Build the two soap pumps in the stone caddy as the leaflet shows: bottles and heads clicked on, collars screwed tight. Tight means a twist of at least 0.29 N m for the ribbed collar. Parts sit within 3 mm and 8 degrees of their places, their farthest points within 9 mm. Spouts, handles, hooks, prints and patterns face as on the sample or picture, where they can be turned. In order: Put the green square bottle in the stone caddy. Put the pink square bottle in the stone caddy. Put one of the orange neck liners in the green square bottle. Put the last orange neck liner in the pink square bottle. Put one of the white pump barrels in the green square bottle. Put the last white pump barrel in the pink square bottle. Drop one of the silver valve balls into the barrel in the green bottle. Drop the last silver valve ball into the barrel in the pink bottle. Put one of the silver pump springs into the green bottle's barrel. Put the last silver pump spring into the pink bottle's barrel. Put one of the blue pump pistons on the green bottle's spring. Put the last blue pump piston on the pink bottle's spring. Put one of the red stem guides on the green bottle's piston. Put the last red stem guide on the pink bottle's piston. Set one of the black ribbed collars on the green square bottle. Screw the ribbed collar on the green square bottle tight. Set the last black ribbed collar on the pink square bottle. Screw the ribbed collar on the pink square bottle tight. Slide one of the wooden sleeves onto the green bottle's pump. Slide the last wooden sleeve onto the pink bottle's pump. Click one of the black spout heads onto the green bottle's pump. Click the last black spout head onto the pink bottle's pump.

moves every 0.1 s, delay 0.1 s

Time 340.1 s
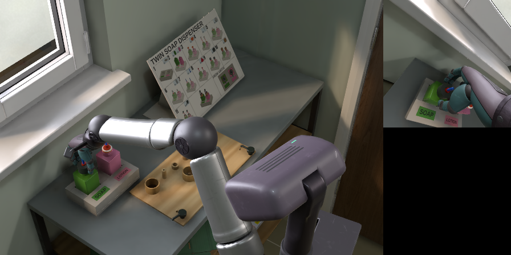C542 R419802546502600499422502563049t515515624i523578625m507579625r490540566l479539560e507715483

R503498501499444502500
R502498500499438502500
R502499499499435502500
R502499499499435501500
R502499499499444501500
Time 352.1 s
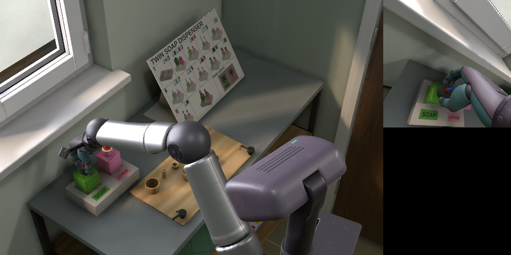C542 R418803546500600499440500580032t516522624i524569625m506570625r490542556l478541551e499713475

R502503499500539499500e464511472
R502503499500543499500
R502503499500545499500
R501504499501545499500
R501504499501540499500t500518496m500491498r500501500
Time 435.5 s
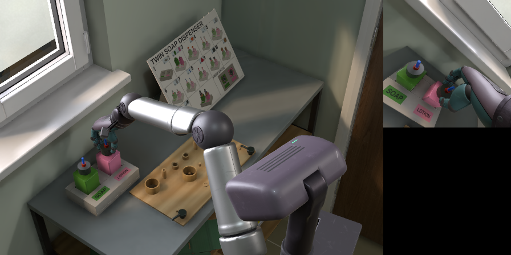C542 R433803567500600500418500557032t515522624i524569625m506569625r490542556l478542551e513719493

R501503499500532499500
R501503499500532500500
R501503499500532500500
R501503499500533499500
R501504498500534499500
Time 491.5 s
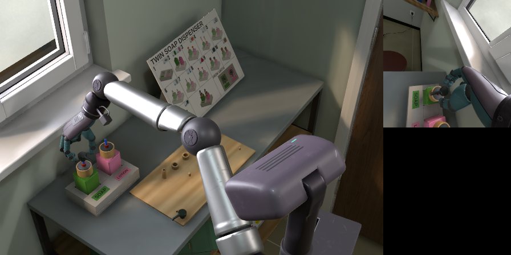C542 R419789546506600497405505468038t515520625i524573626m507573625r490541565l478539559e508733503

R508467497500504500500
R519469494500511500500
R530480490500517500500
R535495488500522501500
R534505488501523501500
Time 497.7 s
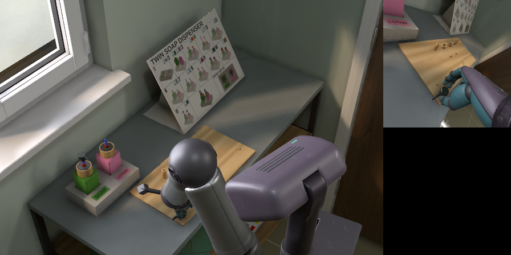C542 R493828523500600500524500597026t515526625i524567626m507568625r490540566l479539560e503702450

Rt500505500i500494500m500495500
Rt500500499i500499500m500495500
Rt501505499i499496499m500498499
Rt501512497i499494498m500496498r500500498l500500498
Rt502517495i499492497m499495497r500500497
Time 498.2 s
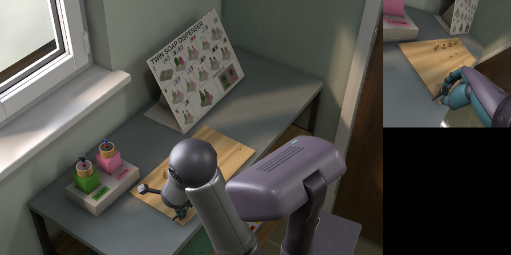C542 R493828523500600500524500597021t515527625i524563626m507564626r490540566l479539560e503702450

Rt501513496i499494498m499496498l501500497
Rt502513497i499493498m500495498r500500497
Rm500494498r500500497l501501497
Ri499492498
Rt502513497r500500497l500500498
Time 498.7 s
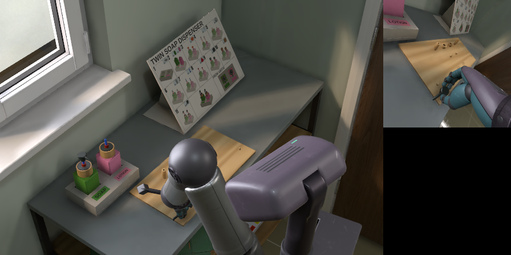C542 R493828523500600500524500597019t515529625i524563626m506564625r490540561l479540556e503702450

Rt501514496i498492498l500500498
Rr500501497l500500498
R501497500t502515496m500494498l500501498
R500492500r500501498l500501498
R499482501500499500500i498491497m500493497r500501498
R496470503500498500500l500501499
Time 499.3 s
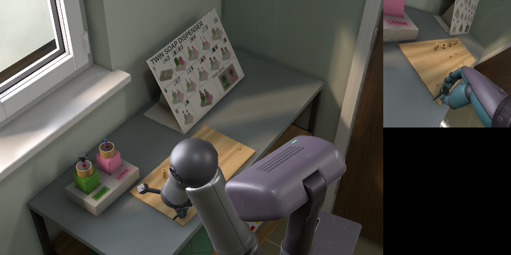C542 R493827523500600500524500597019t514529625i524563626m506564625r490541557l479541552e504701450

R489464508500493500500
R481464515500486500500t502516495r499502499
R476469519500480500500
R474474520500477500500t502517495i499491497
R474477519500476500500
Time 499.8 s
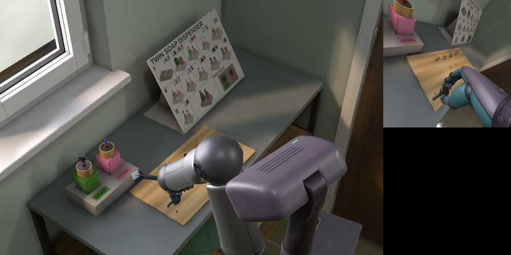C542 R488814527500600500511500599019t514529624i524563626m506564625r490543556l478542551e517697448

R475479519500476500500
R475480519500476500500
R476480519500475500500
R476480518500475501500
R477480518500475501500
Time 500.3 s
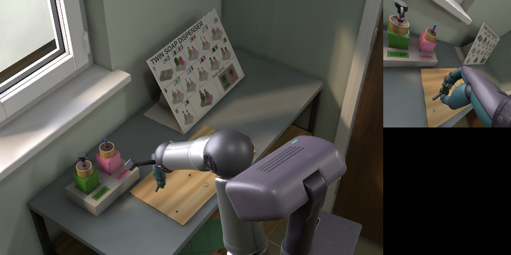C542 R477805535501600500476501597018t514529624i524562626m506564625r490543556l478542551e522697452

R476481518501475501500
R476481518501475500500
R476480518500475500500
R476480518500475500500
R476479518500475501500
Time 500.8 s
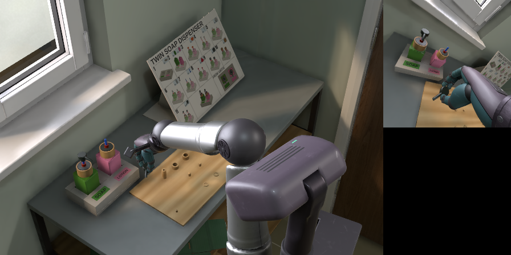C542 R466797543501600500443501582018t514529624i524562626m506564625r490543556l478542551e529699463

R476480518500476501500e518515537
R476479518500476501500
R476480518500476501500
R476480518500475501500
R476481518500475501500
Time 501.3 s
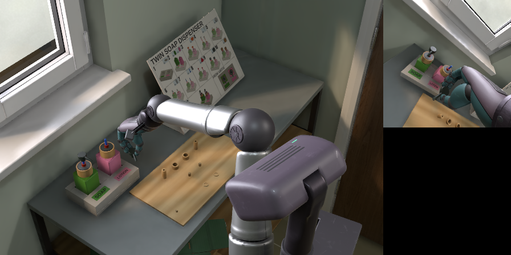C542 R455789551500600500418501557018t514529624i524562626m506564625r490543556l478542551e536705478

R476480517500476501500
R476480517500476500500
R475480517500476500500
R474480518500476500500
R473485520500478501500
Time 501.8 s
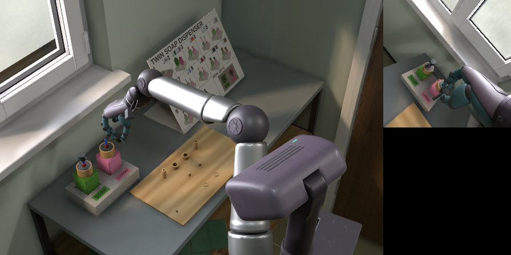C542 R444781559500600500403501524018t514529624i524562626m506564625r490543556l478542551e534716494

R472495521500481501500
R476506517500486501500
R484514510501492500500
R494513504t503517495i498490497
R499508500
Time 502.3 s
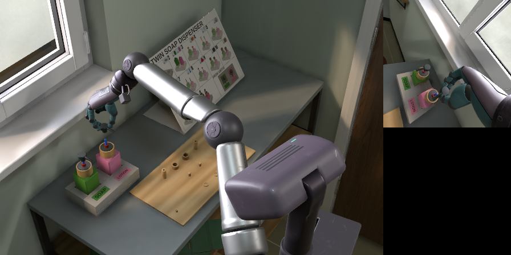C542 R434780567500600499400500498018t514529624i524562626m506564625r490543556l478542551e521732506

hold
hold
hold
R501499499
hold
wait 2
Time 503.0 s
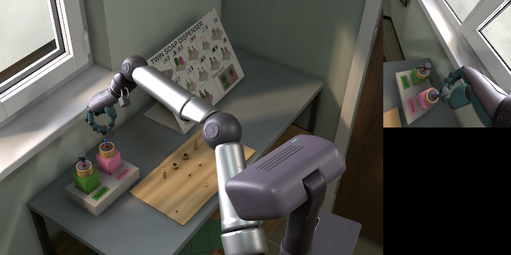C542 R433782567500600500400500497018t515529624i524562626m506564625r490543556l478542551e521733507

R501498498
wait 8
R501503499499503501500
R501508498498505502500
R502512498498505502500
R501512498
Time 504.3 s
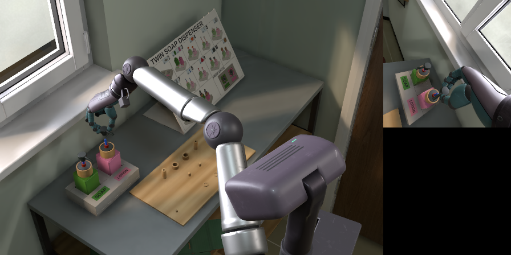C542 R433783567499600499400499500018t515529624i524562626m506564625r490543556l478542551e522732507

R501509499
R500507499
R501505499
R501505499
R501505499
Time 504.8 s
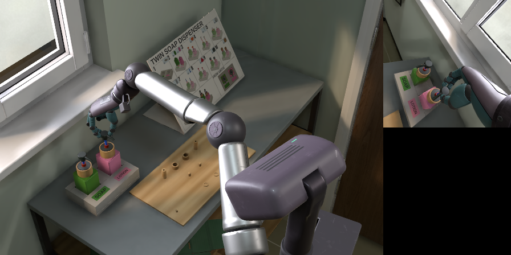C542 R433787567498600498400498502018t515529624i524562626m506564625r490543556l478542551e524732507

R501506499
hold
R500504499
hold
hold
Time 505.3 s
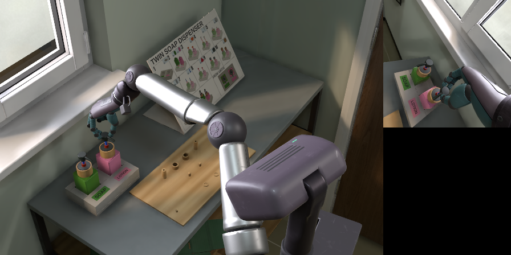C542 R434789567498600498400498503018t515529624i524562626m506564625r490543556l478542551e524733507

hold
Rt504521493i497488496m500492497
R501504499t505531487i497483493m499487494r500500501
R501507499t506536484i496480492m499484493
R502511499t505536484
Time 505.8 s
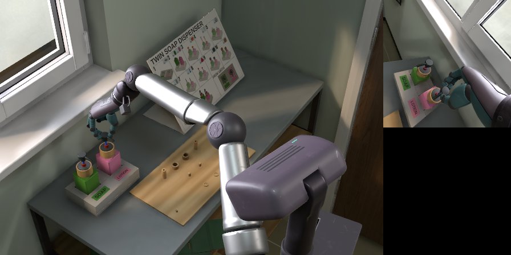C542 R433789567498600498400498503017t515530624i524562625m506563624r490543556l478542551e524733507

R502514498
R502517499r500500499
R502518499
R501516499
R501516499
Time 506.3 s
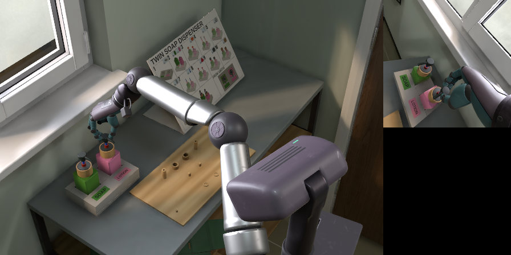C542 R434791567497600499400497503017t515531624i523562625m505563624r490543556l478542551e524733508

R501516500499500499500
R501516500
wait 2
R500513500
R500510500
R500506500
R500503499
R500501499
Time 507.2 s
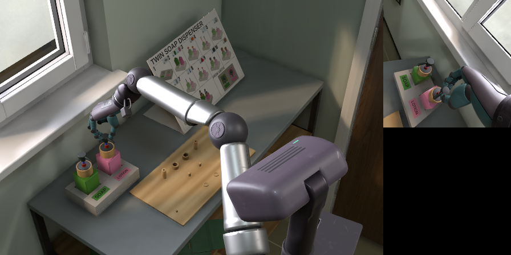C542 R434790567497600498400497503017t515531624i523562625m505563624r490543556l478542551e524733508

R500499499
hold
hold
hold
R500499499t503531487i498483494m500486494
R500498499t503527490i499485495m500488495
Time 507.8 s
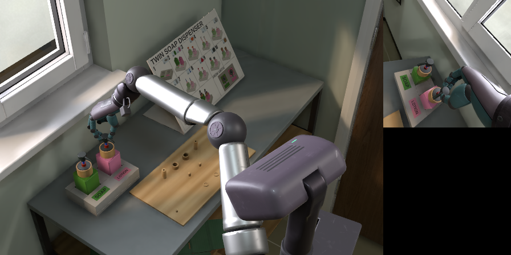C542 R434790567498600498400498503017t515531624i523562626m505563625r490543556l478542551e524733507

R500497499t502524491i499486495m500489495
Rt502522492i498487496m500490496
R500497499t502521493i498488496
Rt502520493i498489496m500491496
Rt502520494
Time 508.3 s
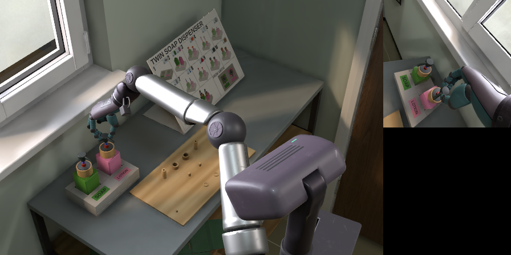C542 R433790567498600498400498503018t515530624i524562626m506563625r490543556l478542551e524733507

Rt502519494m500491497
Ri498490497
Rm500492497
hold
Rt503519494
Rt503517495i498491497m500493497
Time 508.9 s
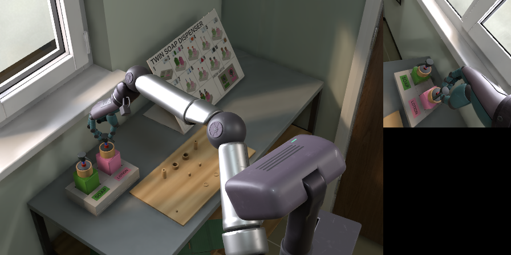C542 R433790567498600498400498503018t515530624i525562626m506563625r490543556l478542551e524733507

R501500498t502516495i498492497
Rt502515496
Rt502514496i498492498m500494498
hold
hold
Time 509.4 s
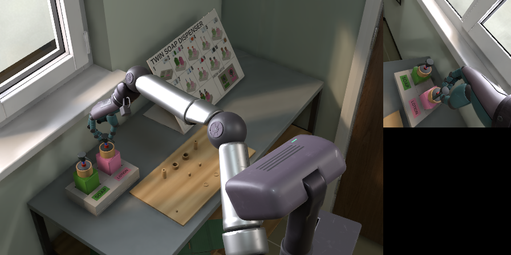C542 R434790567498600498400498503018t516529624i524562626m506563625r490543556l478542551e524733507

Rt502513496
Ri498492497
R500500499
hold
Rt501513497i499493498m500495498
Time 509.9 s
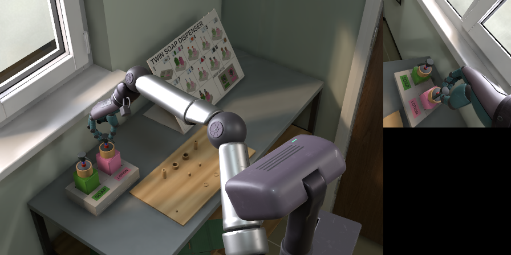C542 R433790567498600498400498503019t516529624i524562626m506563625r490543556l478542551e524733507

R501500499
hold
hold
R501500499500498500500
R500500499500497500500
R500500499500496500500
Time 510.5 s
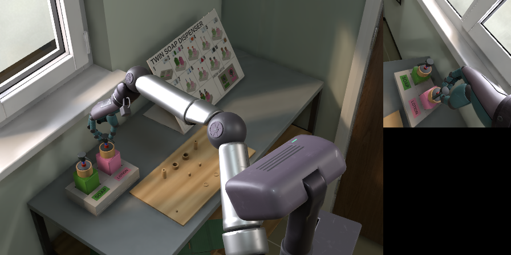C542 R434790567498600498400498502019t516529625i524562626m506563625r490543556l478542551e524733508

R500500499500496500500
R501500499500497500500
hold
hold
hold
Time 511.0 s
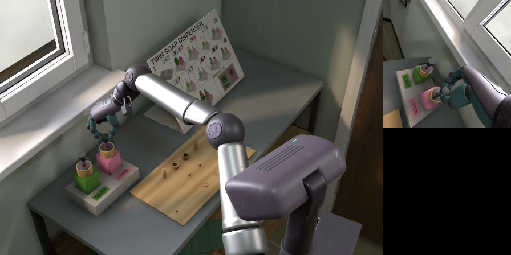C542 R433790567498600498400498498019t516529625i524562626m506563625r490543556l478542551e523735508

R501499498t501507499i499496499m500497499
R501498499t501500500i500499500m500499500
Rt500498500i500502500m500502500
R500498499t500496500i500504500m500505500
R500495498t499493500i500511500m500509500r500499502l500499501
R500489498t499493499m500508500r500497503l500500503
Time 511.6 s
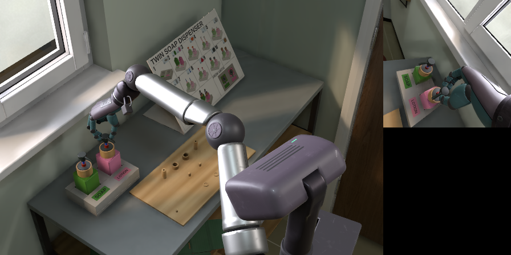C542 R434790567498600498400498497023t516526625i524564626m506565625r490543556l478542551e523735508

R501480499t499497499i499505499m500504500r500499505l500499503
R501472499r500499503l501498506
R501465499r500500502
R500463498r500500502l500500503
R500468498r500500502l500500502
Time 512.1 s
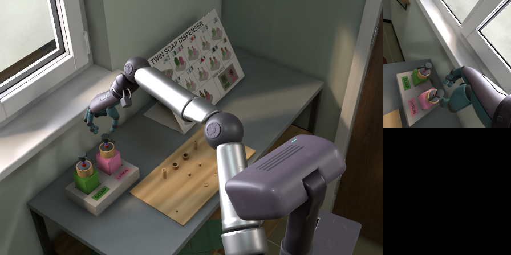C542 R434782567498600498400498498036t515521624i523572625m506572625r490541561l478539557e522733507

R501477499r500500502
R501487499r500500502
Rr500500502l501500501
Rr500500502
Rr500500502
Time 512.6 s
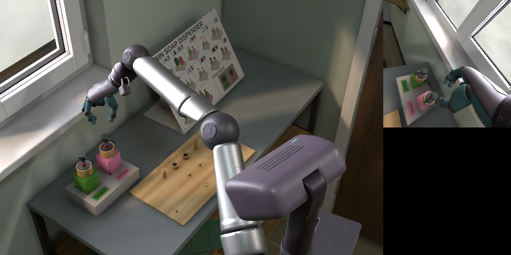C542 R433773567498600498400498497036t515521624i523572625m506572625r490541564l478539559e519732506

hold
hold
hold
Rr500499500
hold
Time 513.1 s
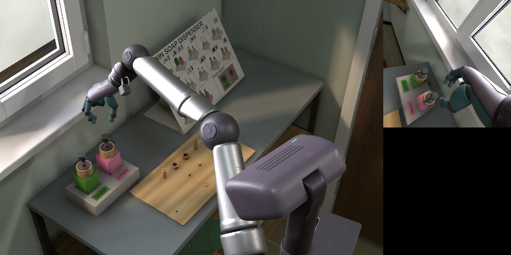C542 R433773567498600498400498498036t515521624i523572625m506572625r490541566l479539560e519732506

hold
hold
hold
hold
hold
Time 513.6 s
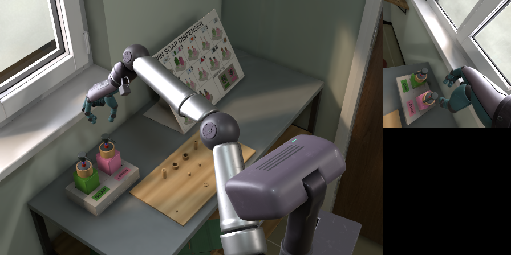C542 R433773567498600498400498498036t515521624i523572625m506572625r490540566l479539560e519732506

done
